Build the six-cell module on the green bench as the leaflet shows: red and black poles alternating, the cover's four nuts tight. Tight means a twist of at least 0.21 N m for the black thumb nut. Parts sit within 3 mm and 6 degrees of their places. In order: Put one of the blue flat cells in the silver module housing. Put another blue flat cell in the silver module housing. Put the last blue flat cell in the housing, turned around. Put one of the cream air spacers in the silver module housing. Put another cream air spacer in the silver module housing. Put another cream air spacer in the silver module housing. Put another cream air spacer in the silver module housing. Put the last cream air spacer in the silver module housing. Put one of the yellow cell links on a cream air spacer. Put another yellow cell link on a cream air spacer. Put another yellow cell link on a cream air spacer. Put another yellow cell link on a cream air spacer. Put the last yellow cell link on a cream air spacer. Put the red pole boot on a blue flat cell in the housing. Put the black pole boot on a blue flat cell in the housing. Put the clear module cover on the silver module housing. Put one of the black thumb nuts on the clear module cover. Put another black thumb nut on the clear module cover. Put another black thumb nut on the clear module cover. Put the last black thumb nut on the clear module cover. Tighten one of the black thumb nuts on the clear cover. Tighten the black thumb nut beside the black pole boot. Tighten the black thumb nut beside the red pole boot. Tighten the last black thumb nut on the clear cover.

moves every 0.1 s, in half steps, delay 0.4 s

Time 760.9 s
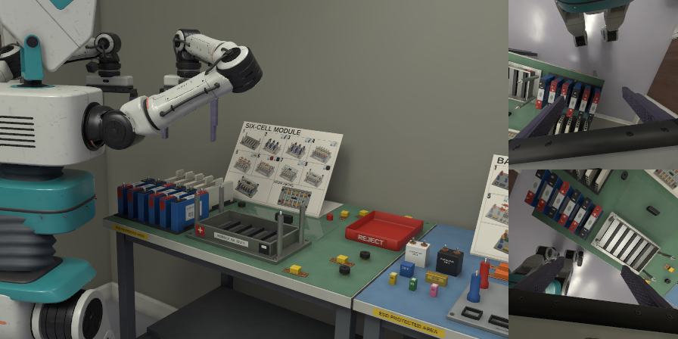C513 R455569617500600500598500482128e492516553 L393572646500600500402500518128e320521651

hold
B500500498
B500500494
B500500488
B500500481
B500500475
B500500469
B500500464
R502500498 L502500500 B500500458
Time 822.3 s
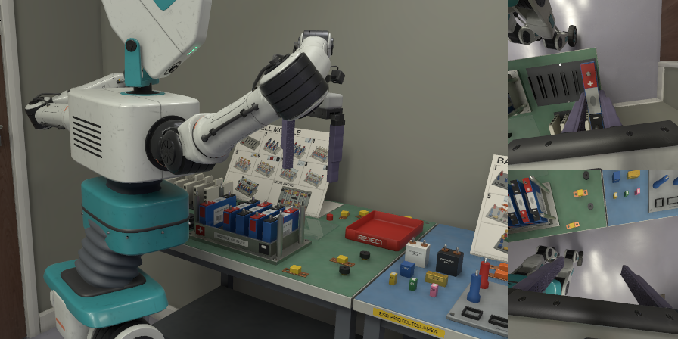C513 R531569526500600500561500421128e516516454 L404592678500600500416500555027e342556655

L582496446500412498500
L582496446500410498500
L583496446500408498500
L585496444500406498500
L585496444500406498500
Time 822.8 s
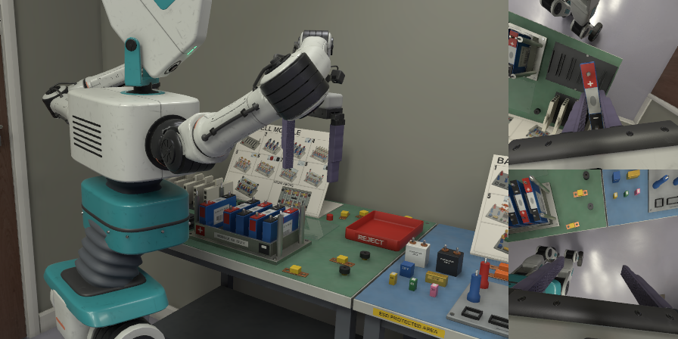C513 R531569526500600500561500421128e516516454 L422587666499600501400499492027e355548666

L585496444500406498500
L585496444500406498500e595468515
L585496446500406498500e598464505
L583496446500406498500e596470499
L583496446502406498500e598468491
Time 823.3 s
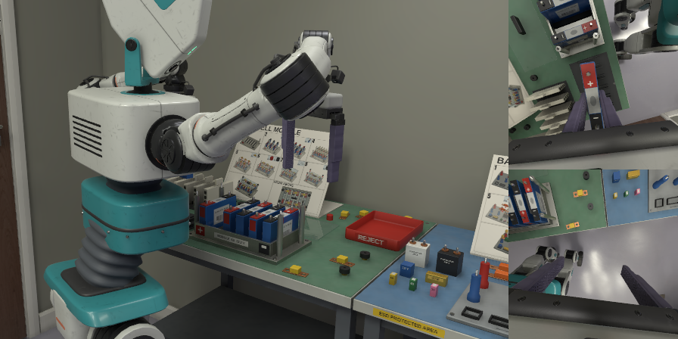C513 R531569526500600500561500421128e516516454 L445587651499600500444500417027e381543675

L585494446502406498500e597466483
L583498446500408498500e591472478
L578506448500414498500e585476472
L562510461502430498500e565482475
L543508476502452498500e541488482
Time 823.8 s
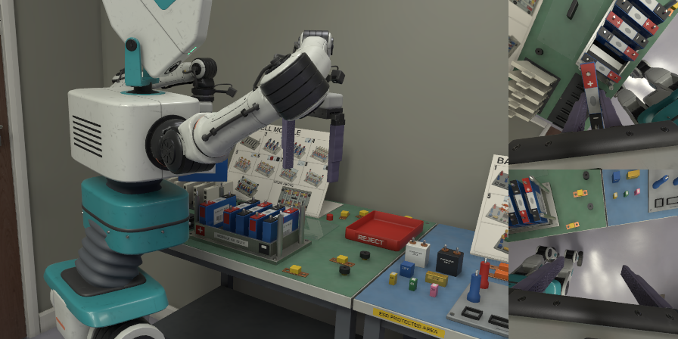C513 R531569526500600500561500421128e516516454 L468588636499600500530500405027e408534674

L523502489500474498500e520494491
L508496496e506494496
hold
hold
L500498502
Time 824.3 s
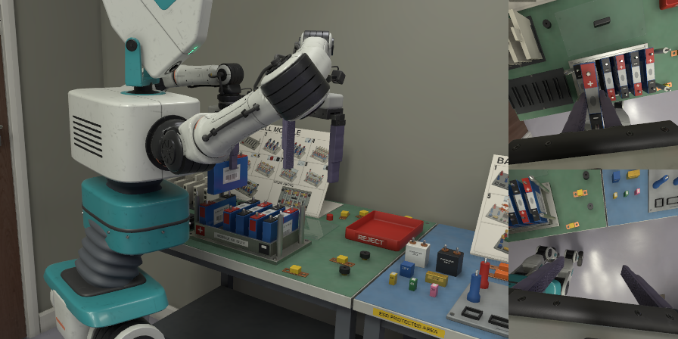C513 R531569526500600500561500421128e516516454 L485591625500600500582500442027e424530669

L500516500
L498536500
L498548500
L500550500
L500550500
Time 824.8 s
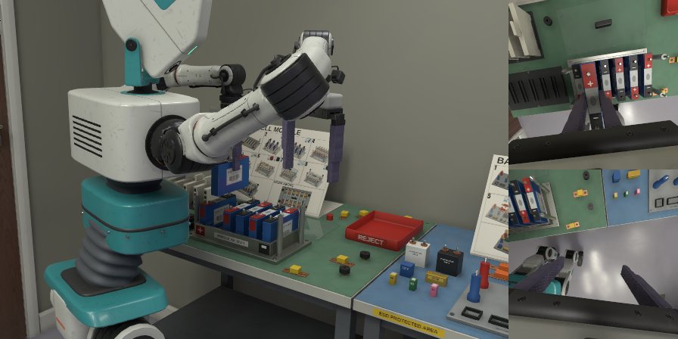C513 R531569526500600500561500421128e516516454 L485592625500600500582500443027e424531669

L500548498
L498546498
L498544500
L500540500
L500536500
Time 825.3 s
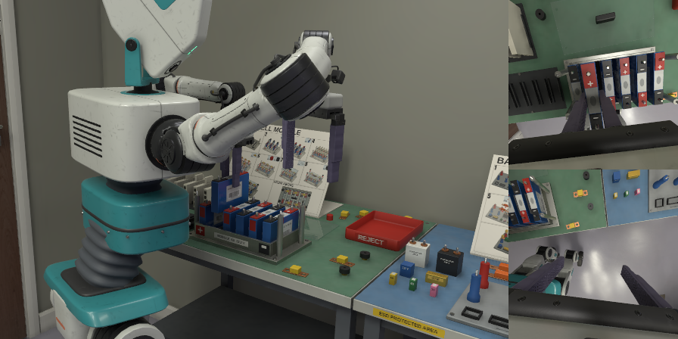C513 R531569526500600500561500421128e516516454 L485608625500600500582500443027e425538670

L502534502
L502526502
L502516500
L500512502502500500510
L500506502502500500508
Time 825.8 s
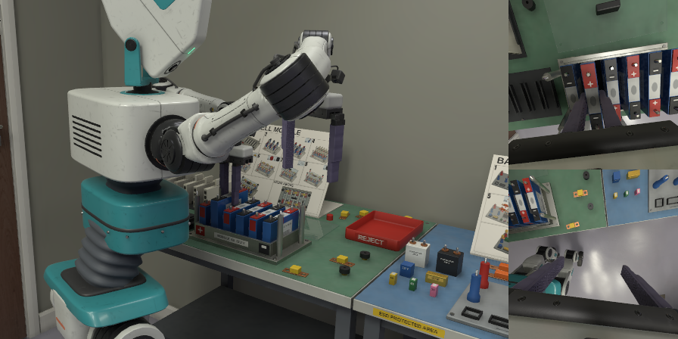C513 R531569526500600500561500421128e516516454 L484621624500600500582500443027e426545671

hold
hold
L498502500500500500500
hold
hold
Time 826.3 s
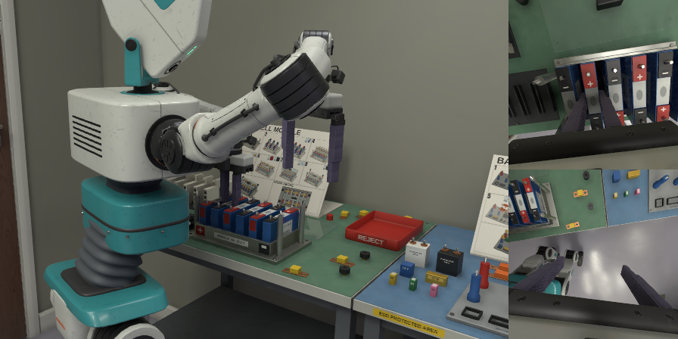C513 R531569526500600500561500421128e516516454 L485624624500600500582500443035e426546671

hold
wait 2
L500484500
L500464500
L500438504e490462500
L499420514
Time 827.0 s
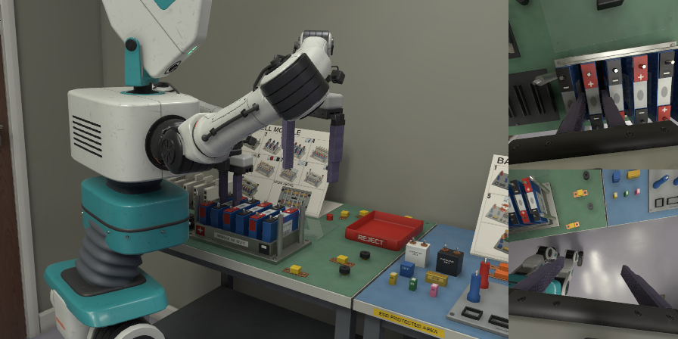C513 R531569526500600500561500421128e516516454 L484624625500600500582500443035e426546671

L492430544
L486456575
L480480593
L481496599500500500489
L481504601
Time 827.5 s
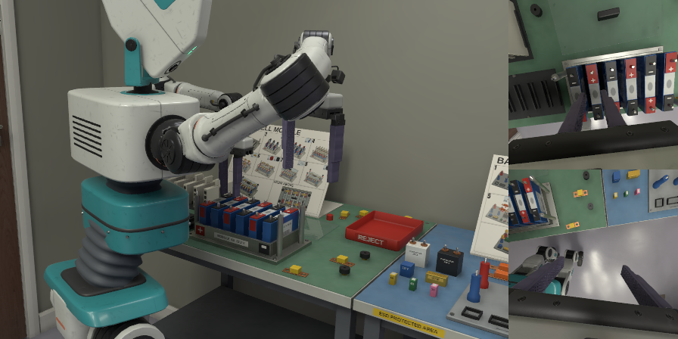C513 R531569526500600500561500421128e516516454 L484608629500600500582500443035e422538672

L481508601
L481510601
L481512601
L481514601
L481514599e476502501
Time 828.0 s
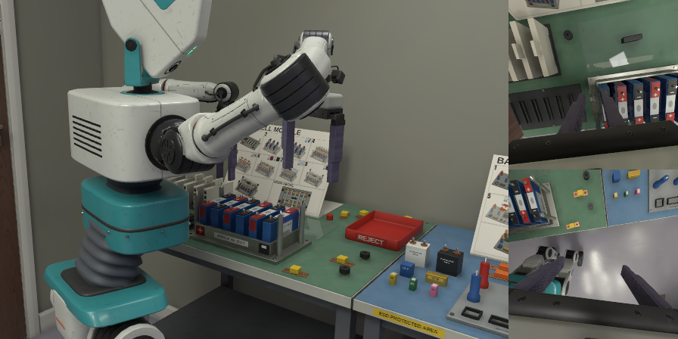C513 R531569526500600500561500421128e516516454 L478606659500600499582499443024e406541676

L483514597
L484510591
L487510569
L492506544
L497502520
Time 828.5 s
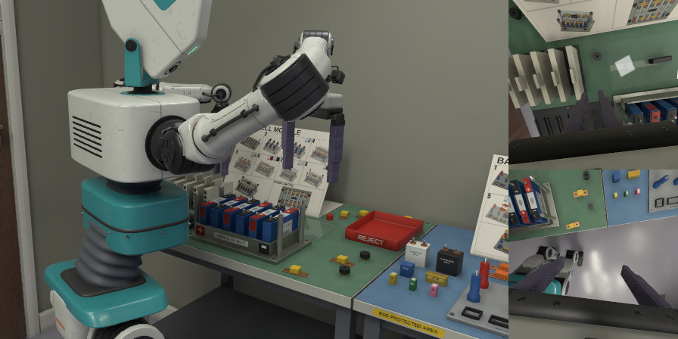C513 R531569526500600500561500421128e516516454 L473610686500600499582500443024e399543677

hold
hold
hold
hold
L502510500
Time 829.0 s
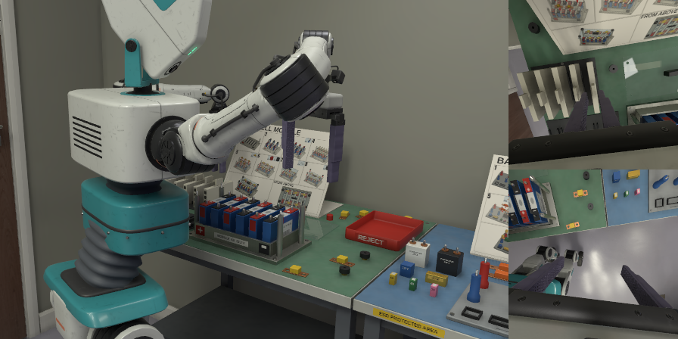C513 R531569526500600500561500421128e516516454 L471611695500600500582500443024e398545677

L502520498
L502528498
L502528500
L500528500
L498526500
L500520500
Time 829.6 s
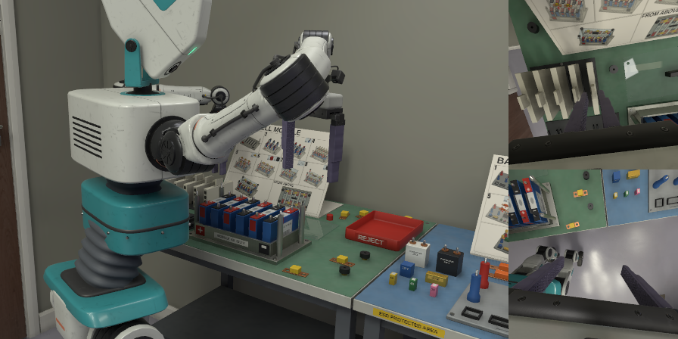C513 R531569526500600500561500421128e516516454 L472614694500600500582500443024e399546677

L500512500
hold
hold
L500500500500500500476
hold
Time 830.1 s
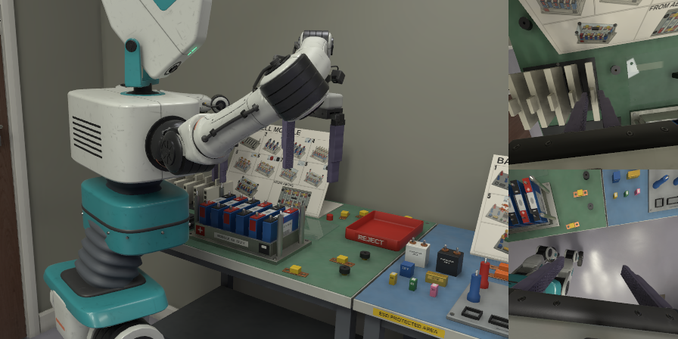C513 R531569526500600500561500421128e516516454 L472621694500600500582500443024e399548677

hold
hold
hold
hold
hold
hold
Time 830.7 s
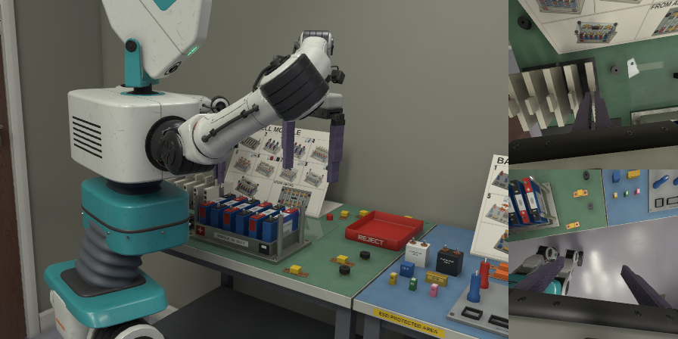C513 R531569526500600500561500421128e516516454 L472621694500600500582500443007e399548677

L500482500
L500460500
L500432500
L500412500
L500404500
L502406496e508458494
L513420477
L524440453
